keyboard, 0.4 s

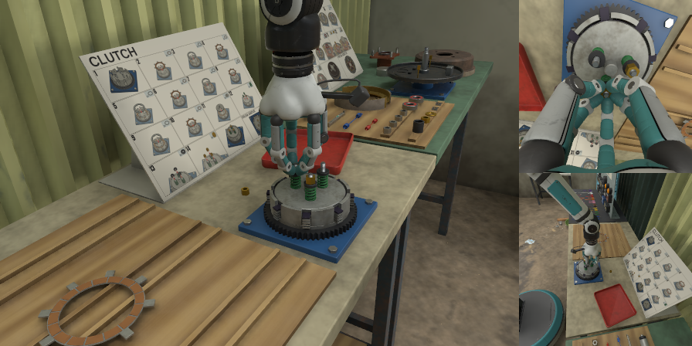R 40 299 612, -1 100 0, -95 0 -31, 9, tips 0 -14 146, 14 -4 147, 8 10 146, -4 10 145, -11 -1 145. Camera 398, -3 45 89, 100 6 0

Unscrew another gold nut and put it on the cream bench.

> d1 s1 q45 x9 middle 0 1 1 ring -1 0 1 little 1 -3 0
